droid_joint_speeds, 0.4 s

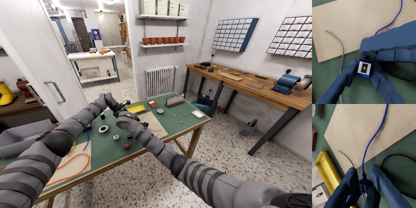R joints 39 -6 -39 83 23 -116 2, 671 -25 35, 63 -24 -74, -71 22 -67, 22. L joints 74 8 -70 38 -111 91 -110, 695 11 32, -4 -52 -85, -96 24 -11, 24. Camera 105 -22 594, 79 -20 -58, -25 -97 0

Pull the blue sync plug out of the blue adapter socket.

[0.02, 0.01, -0.01, -0.05, -0.01, 0.06, -0.01, 0.82, 0.00, 0.00, 0.00, 0.00, 0.00, 0.00, 0.00, 0.99]
